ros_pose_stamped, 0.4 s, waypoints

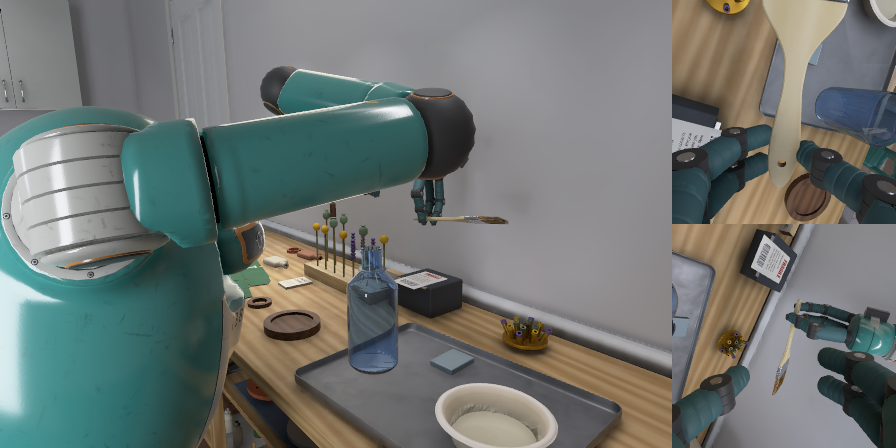R 410 172 356, 71 34 -61, 30 64 71, 50, tips 0 -34 146, 12 33 147, -12 33 147. L 549 263 253, -17 -28 -94, -72 -62 32, 15, tips 0 16 145, 12 -15 147, -12 -17 146. Base. Camera 160 -648 447, 21 96 -21, 98 -22 -3
right_pose: {position: {x: 0.4104, y: 0.1721, z: 0.3561}, orientation: {x: 0.292, y: 0.849, z: 0.310, w: 0.313}}
right_gripper: {position: 0.0496}
right_thumb: {thumb_x: 0.0000, thumb_y: -0.0341, thumb_z: 0.1458}
right_index: {index_x: 0.0115, index_y: 0.0325, index_z: 0.1467}
right_middle: {middle_x: -0.0115, middle_y: 0.0325, middle_z: 0.1467}
left_pose: {position: {x: 0.5487, y: 0.2629, z: 0.2530}, orientation: {x: 0.899, y: -0.406, z: -0.022, w: 0.165}}
left_gripper: {position: 0.0154}
left_thumb: {thumb_x: 0.0000, thumb_y: 0.0162, thumb_z: 0.1455}
left_index: {index_x: 0.0115, index_y: -0.0155, index_z: 0.1471}
left_middle: {middle_x: -0.0115, middle_y: -0.0170, middle_z: 0.1463}
base: {forward: 0.0000, left: 0.0000, turn_left: 0.000}

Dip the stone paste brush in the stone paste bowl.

right_pose: {position: {x: 0.4103, y: 0.1722, z: 0.3560}, orientation: {x: 0.292, y: 0.849, z: 0.310, w: 0.313}}
right_gripper: {position: 0.0498}
right_thumb: {thumb_x: 0.0000, thumb_y: -0.0344, thumb_z: 0.1458}
right_index: {index_x: 0.0115, index_y: 0.0329, index_z: 0.1468}
right_middle: {middle_x: -0.0115, middle_y: 0.0329, middle_z: 0.1468}
left_pose: {position: {x: 0.4812, y: 0.2722, z: 0.3114}, orientation: {x: 0.911, y: -0.299, z: -0.052, w: 0.279}}
left_gripper: {position: 0.0004}
left_thumb: {thumb_x: 0.0000, thumb_y: 0.0030, thumb_z: 0.1398}
left_index: {index_x: 0.0115, index_y: -0.0027, index_z: 0.1423}
left_middle: {middle_x: -0.0115, middle_y: -0.0073, middle_z: 0.1425}
base: {forward: -0.0001, left: 0.0002, turn_left: 0.000}
